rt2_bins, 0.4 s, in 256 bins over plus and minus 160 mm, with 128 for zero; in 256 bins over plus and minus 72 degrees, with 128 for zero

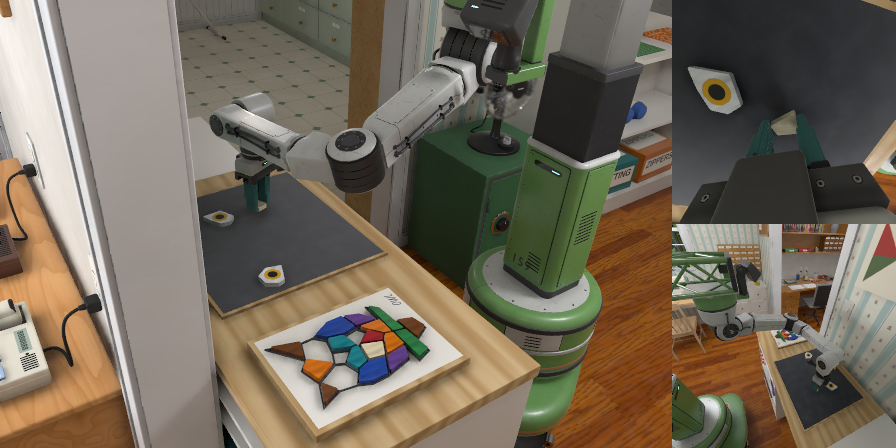R 718 -238 44, 0 0 -100, -90 -43 0, 32. Base. Camera 1259 920 818, -46 -70 -55, -84 54 3

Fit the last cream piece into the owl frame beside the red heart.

0 132 178 148 128 128 166 183 128 128 128
